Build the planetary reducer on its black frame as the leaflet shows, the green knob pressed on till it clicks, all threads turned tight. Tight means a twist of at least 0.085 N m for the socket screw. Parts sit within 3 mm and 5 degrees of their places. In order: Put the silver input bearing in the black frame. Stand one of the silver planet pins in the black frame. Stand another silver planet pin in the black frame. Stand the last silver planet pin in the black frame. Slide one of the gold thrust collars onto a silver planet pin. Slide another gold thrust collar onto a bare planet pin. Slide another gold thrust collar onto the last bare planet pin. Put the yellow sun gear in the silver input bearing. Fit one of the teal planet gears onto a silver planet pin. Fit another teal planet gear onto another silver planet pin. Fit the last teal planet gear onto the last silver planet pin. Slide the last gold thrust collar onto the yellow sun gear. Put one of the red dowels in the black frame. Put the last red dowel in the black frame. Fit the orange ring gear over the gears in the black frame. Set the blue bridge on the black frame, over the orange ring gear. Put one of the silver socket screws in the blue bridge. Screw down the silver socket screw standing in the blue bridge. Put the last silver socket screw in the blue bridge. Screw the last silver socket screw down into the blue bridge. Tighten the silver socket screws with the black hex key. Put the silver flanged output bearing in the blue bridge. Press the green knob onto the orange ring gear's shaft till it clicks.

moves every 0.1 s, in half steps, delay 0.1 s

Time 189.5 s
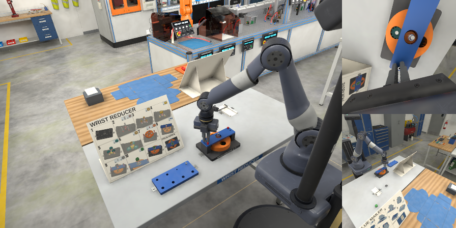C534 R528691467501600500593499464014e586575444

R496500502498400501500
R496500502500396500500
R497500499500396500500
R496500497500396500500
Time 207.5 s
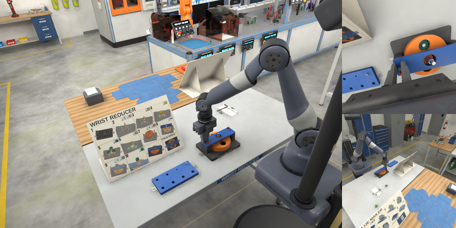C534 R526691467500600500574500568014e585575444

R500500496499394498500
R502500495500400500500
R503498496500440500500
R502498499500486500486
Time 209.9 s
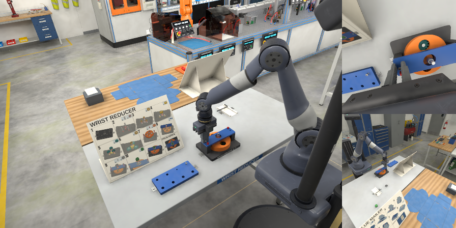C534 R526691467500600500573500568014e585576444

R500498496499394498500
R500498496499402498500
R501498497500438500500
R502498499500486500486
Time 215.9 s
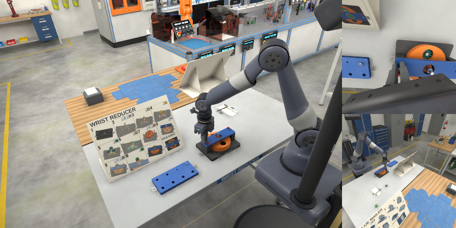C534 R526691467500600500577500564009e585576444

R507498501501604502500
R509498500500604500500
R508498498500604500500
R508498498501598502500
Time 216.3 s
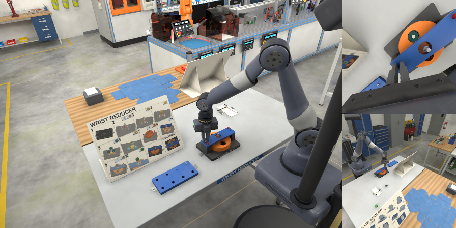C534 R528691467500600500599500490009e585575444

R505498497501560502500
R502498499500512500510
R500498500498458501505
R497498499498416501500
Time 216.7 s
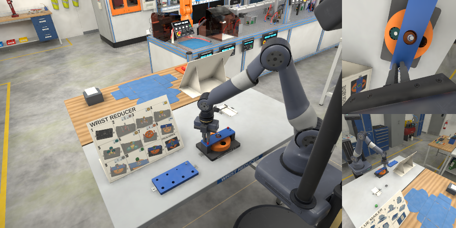C534 R528691467500600500592500460016e586575444

R496498500500398500500
R496498500499394498500
R497498499499396498500
R496500497500396500500
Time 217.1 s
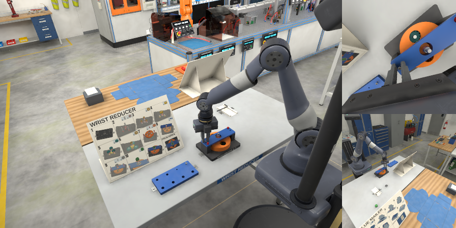C534 R527691467500600500594500535014e585575444

R498500496500396500500
R498498496500394500500
R499498494500394500500
R499498494499402498500
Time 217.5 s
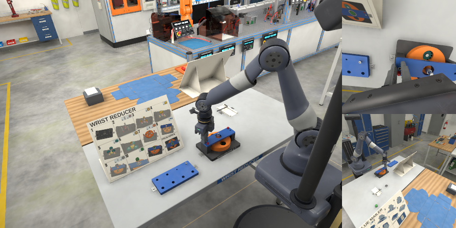C534 R526691466500600500541500591014e585576444

R501500497499440498500
R503500501498486501486
R504498503501542502500
R505498504501584502500
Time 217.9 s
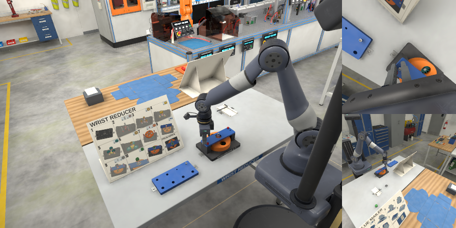C534 R526691466500600500511500599010e584576444

R506498506500602500500
R507498505500606500500
R506498503500604500500
R508498502501604502500
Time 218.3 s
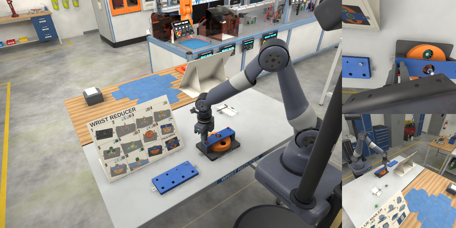C534 R526691467500600500577500564009e585576445

R507498501501606502500
R509498500500606500500
R508498498500602500500
R508498498500596500500
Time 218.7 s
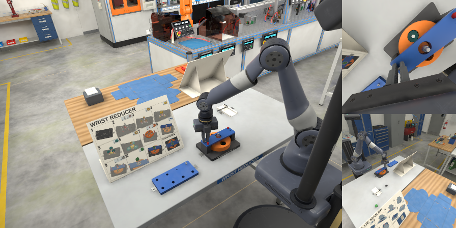C534 R528691467500600500599500490009e586575444

R505498497501562502500
hold
hold
hold
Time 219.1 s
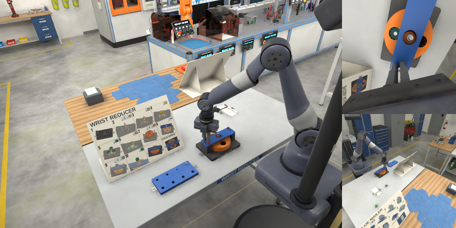C534 R528691467500600500589500454009e586575444

R499498498497460499510
R497498499497420499506
R496498500500404500500
R497498499500402500500
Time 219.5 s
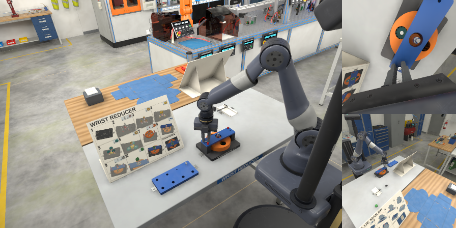C534 R528691467500600500600500491015e585575444

R497498499500404500500
R496498497500406500500
R498500496500406500500
R501500497499406498500
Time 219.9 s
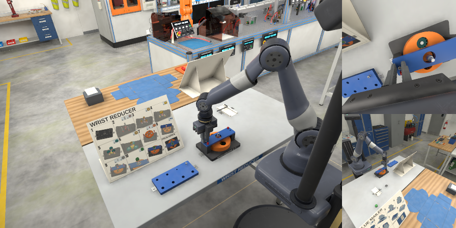C534 R527691467500600500580500560015e585575444

R501498497499406498500
R500498496498412501500
R503498496498444501500
hold
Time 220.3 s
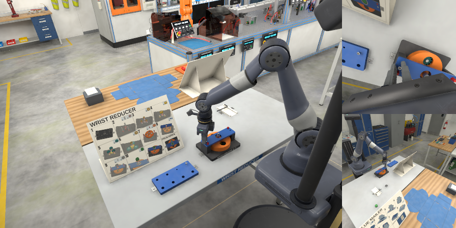C534 R526691466500600500526500597015e585575444

R503500501
hold
hold
hold
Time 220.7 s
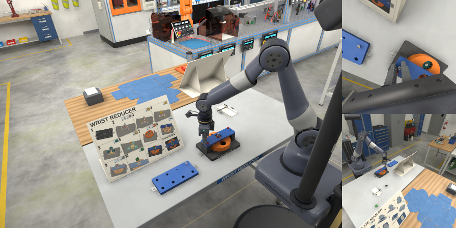C534 R526691466500600500523500597015e585575444

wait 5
R503498501500500500485
hold
hold
hold
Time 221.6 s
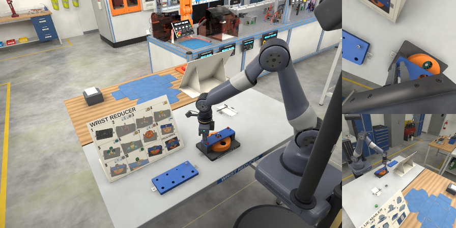C534 R526691466500600500523500597009e585575444

R503498501500524500500
R504498503500566500500
R504498503503596501500
R505498504503606501500
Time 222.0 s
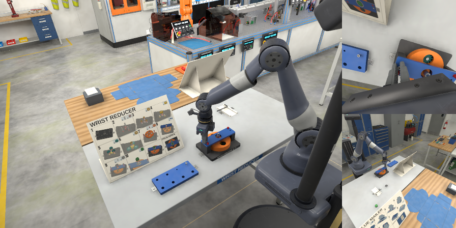C534 R527691466500600500569500572009e585575444

R506498503501608502500
R505498502500608500500
R507498501500608500500
R507498501501606502500
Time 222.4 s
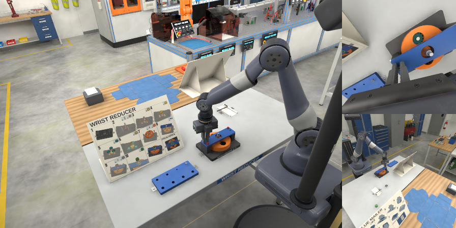C534 R528691467501600500600499509009e585575444

R504498500501584502500
R504498500500540500500
R503498501500510500510
R502498499500502500505
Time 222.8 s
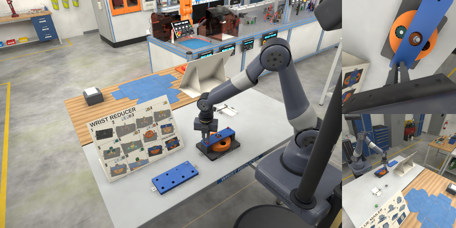C534 R528691467500600500596500472009e586575444

hold
hold
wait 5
R501500502500454500500
R498500501500410500500
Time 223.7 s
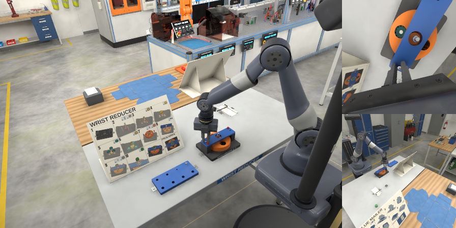C534 R528691467500600500599500485014e586575444

R497498499500396500500
R497498499500394500500
R499498498497392499500
R499498498499394498500
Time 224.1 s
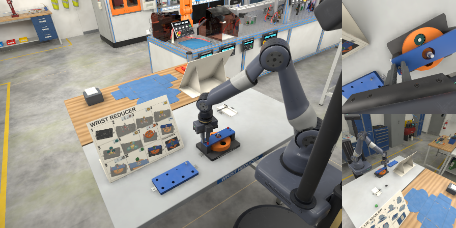C534 R527691466500600500579500561014e585575444

R499500498500394500500
R500500496500402500486
R501498497500438500500
R502498499500478500500
